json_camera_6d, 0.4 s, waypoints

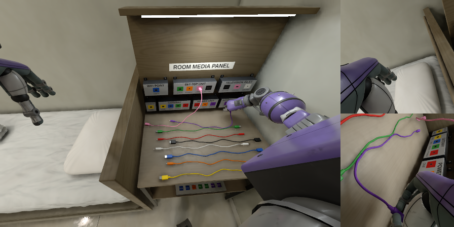R 392 -23 753, 18 18 97, -98 10 17, 1, tips 19 34 106, 19 56 108, 7 45 63, -11 43 56. L -320 -23 286, 0 70 72, 45 64 -62, 96, tips 15 12 123, 21 -106 124, 4 -106 125, -13 -107 122. Base. Head -27 46. Camera 1376, 0 -70 -72
{"right": {"position": [0.392, -0.023, 0.753], "rotation": [0.071, 0.978, -0.198, -0.980, 0.105, 0.167], "gripper": 0.001, "thumb": [0.019, 0.034, 0.106], "index": [0.019, 0.056, 0.108], "middle": [0.007, 0.045, 0.063], "ring": [-0.011, 0.043, 0.056]}, "left": {"position": [-0.320, -0.023, 0.286], "rotation": [0.893, -0.325, 0.312, 0.450, 0.640, -0.622], "gripper": 0.096, "thumb": [0.015, 0.012, 0.123], "index": [0.021, -0.106, 0.124], "middle": [0.004, -0.106, 0.125], "ring": [-0.013, -0.107, 0.122]}, "base": [0.000, 0.000, 0.000], "head": [-0.467, 0.799]}

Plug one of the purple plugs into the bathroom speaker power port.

{"right": {"position": [0.397, 0.001, 0.764], "rotation": [-0.114, 0.993, -0.033, -0.987, -0.109, 0.120], "gripper": 0.000, "thumb": [0.019, 0.039, 0.104], "index": [0.020, 0.051, 0.106], "middle": [0.007, 0.045, 0.064], "ring": [-0.011, 0.043, 0.056]}, "left": {"position": [-0.321, -0.025, 0.286], "rotation": [0.893, -0.323, 0.314, 0.451, 0.639, -0.623], "gripper": 0.096, "thumb": [0.015, 0.012, 0.123], "index": [0.021, -0.106, 0.124], "middle": [0.004, -0.106, 0.125], "ring": [-0.013, -0.107, 0.122]}, "base": [0.001, 0.000, 0.001], "head": [-0.467, 0.799]}
